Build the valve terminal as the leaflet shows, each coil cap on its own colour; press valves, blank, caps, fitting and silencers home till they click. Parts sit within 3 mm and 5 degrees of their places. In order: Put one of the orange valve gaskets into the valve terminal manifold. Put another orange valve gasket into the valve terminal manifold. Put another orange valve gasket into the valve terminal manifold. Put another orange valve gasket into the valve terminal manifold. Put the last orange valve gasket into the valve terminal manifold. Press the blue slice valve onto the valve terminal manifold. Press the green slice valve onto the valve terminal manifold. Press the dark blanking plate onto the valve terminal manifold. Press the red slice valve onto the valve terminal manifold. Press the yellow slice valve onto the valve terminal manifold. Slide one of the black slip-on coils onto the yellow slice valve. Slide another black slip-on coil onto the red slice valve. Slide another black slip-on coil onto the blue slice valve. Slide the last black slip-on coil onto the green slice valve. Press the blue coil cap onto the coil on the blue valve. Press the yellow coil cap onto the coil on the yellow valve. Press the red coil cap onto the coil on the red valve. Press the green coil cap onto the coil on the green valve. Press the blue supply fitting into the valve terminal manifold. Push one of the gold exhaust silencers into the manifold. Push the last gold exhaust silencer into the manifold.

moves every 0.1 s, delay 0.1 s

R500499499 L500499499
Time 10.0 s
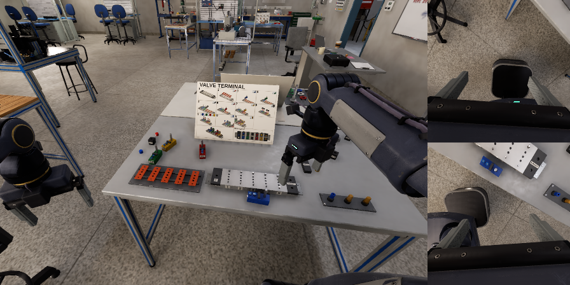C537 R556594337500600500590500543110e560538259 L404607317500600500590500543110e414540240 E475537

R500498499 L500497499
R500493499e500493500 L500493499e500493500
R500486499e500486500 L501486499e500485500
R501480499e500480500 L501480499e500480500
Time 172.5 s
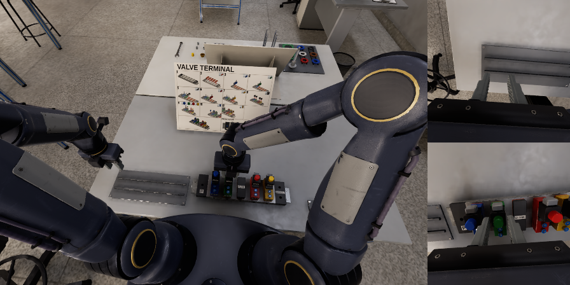C557 R513661319500600499599500489032e556541296 L411653324500600499599500490032e425533277 E506557

R500495499
R501488499
R511483496
R527481491
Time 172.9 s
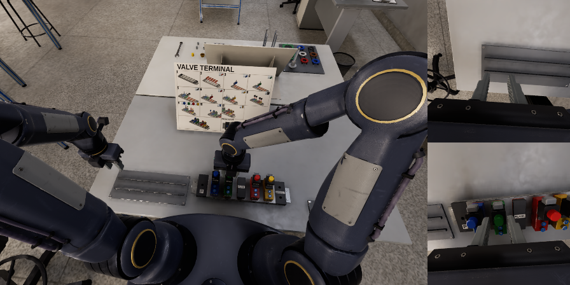C557 R513657319500600499599500489032e559539292 L411653324500600499599500490032e425533277 E506557

R542487487500499500496
R554496484
R559504482
R559507482
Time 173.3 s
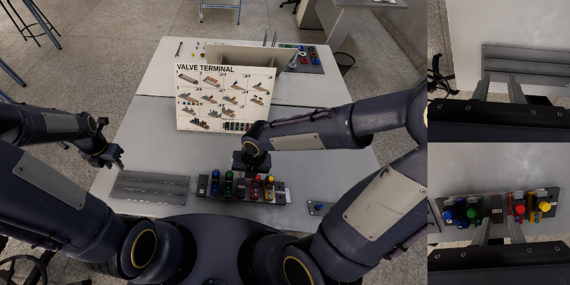C557 R533654314500600500600500490028e573535279 L411653324500600499599500490032e424533277 E506557

R559507482
R559506482
R559506481
R559507482
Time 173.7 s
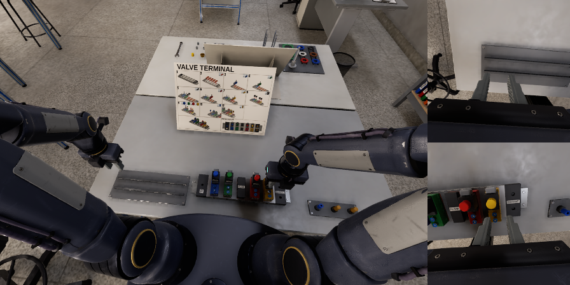C557 R555656307500600499600500490028e580534269 L411653324500600499599500490032e424533277 E506557

R559508483
R559508482
R556511483
R547517486
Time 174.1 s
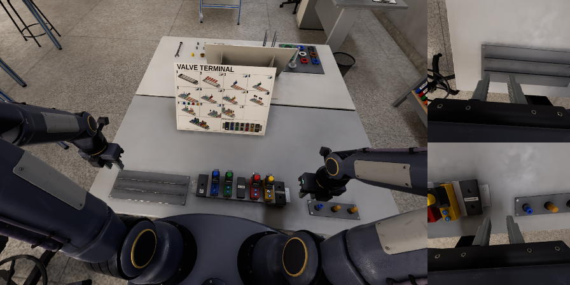C557 R583661299499600499599501490028e585535260 L411653324500600499599500490032e424533277 E506557

R535520490
R518519495
R505513498
R500505499
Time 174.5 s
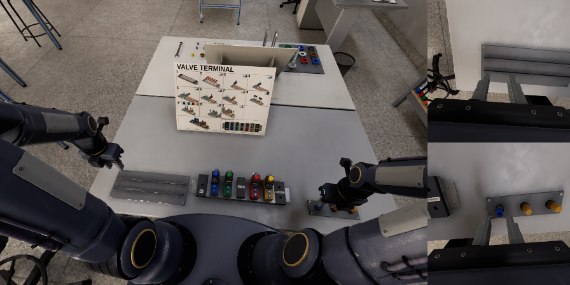C557 R595669296500600499600500490028e590538266 L411653324500600499599500490032e424533277 E506557

hold
hold
hold
hold
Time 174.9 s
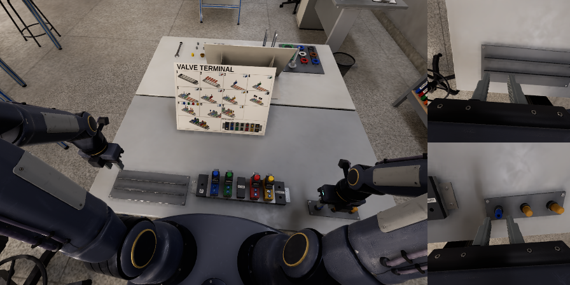C557 R595669296500600499600500490028e590538267 L411653324500600499599500490032e424533277 E506557

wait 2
R499511501
R500520502
R501519501
R500514499500500500472
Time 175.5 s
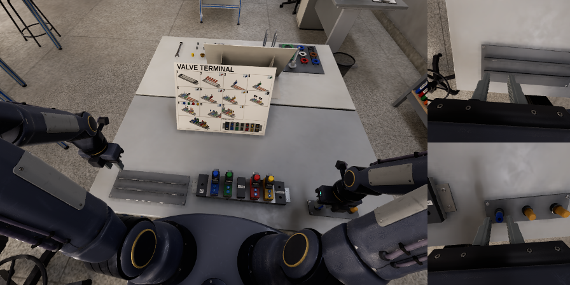C557 R595675296500600499600500490028e593542274 L411653324500600499599500490032e424533277 E506557

R499507499
hold
R500499499
hold
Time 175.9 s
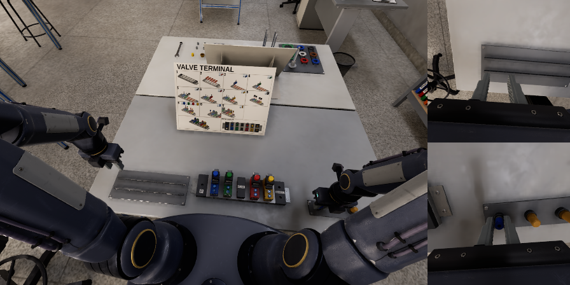C557 R595678296500600499600500490013e593543277 L411653324500600499599500490032e424533277 E506557

hold
R500499499
R500494499
R499488499
R496481500
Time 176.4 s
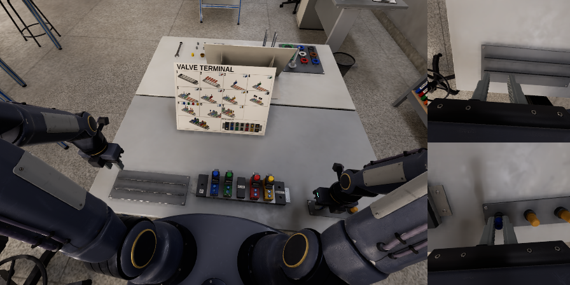C557 R595676296500600499600500490013e592542274 L411653324500600499599500490032e424533277 E506557

R490476502
R471478505
R451483509
R441486511
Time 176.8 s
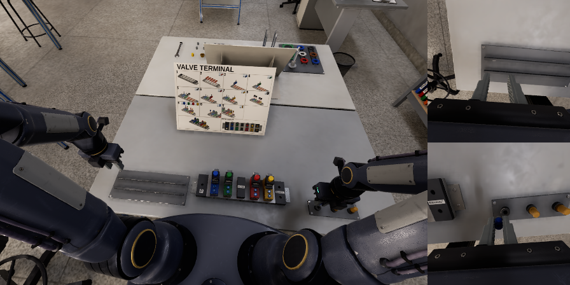C557 R587667298500600499600499490013e585536267 L411653324500600499599500490032e424533277 E506557

R437486512
R437487511
R436488512e485498516
R436488512
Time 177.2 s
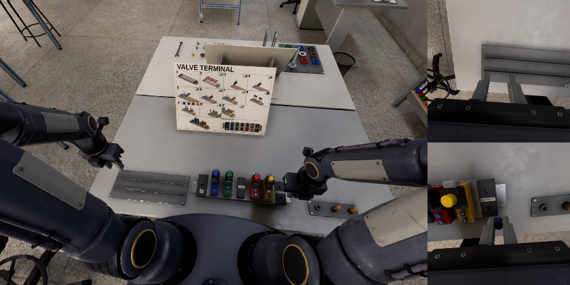C557 R563662303501600499600499490013e579534270 L411653324500600499599500490032e424533277 E506557

R436488512
R437488512
R436487512
R438488511
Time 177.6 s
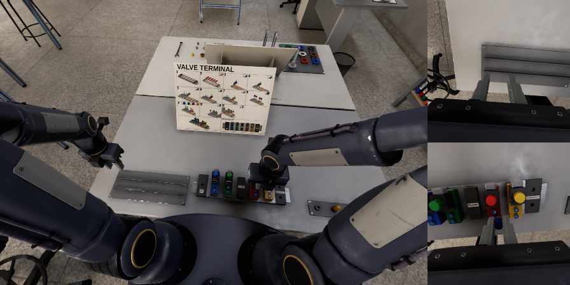C557 R535656308501600499600499490013e569534279 L411653324500600499599500490032e424533277 E506557

R438488511
R437488512
R439492512
R442505511
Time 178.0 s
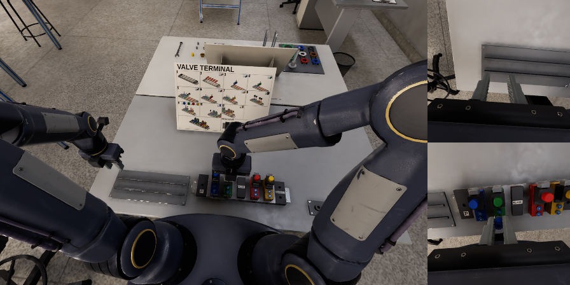C557 R508651313501600499600499490013e555536287 L411653324500600499599500490032e425533277 E506557

R450521509
R470538505
R490547502e470523524
R501538500e482518518
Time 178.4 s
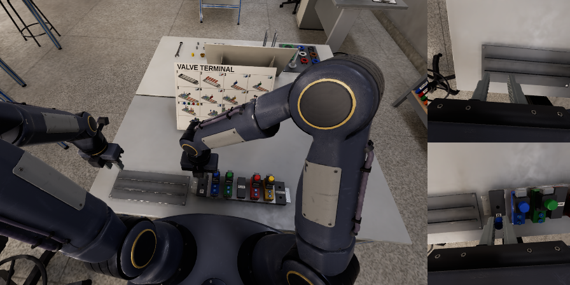C557 R487662317501600499600499490013e534546300 L411653324500600499599500490032e425533277 E506557

R503525499e488512511
R502511499e494505504
Re498502501
hold
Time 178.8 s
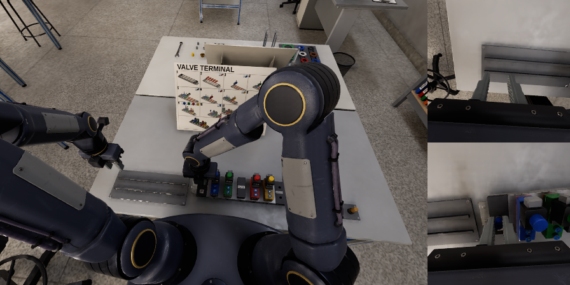C557 R487672317500600499600500490013e530549303 L411653324500600499599500490032e425533277 E506557

hold
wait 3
R502499499
hold
hold
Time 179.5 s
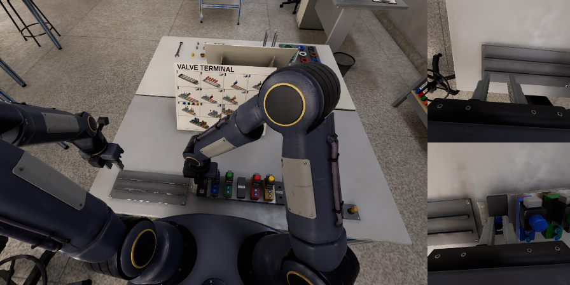C557 R488672317500600499600500490013e530549303 L411653324500600499599500490032e425533277 E506557

hold
R500502498
R500504497
R500505497
R501505498
